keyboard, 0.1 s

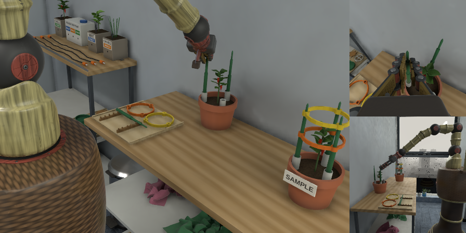R 134 424 1373, 22 56 80, 96 0 -26, 9. Camera 1501, 1 44 90, 100 -3 0

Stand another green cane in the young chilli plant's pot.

> a1 f6 s1 x9
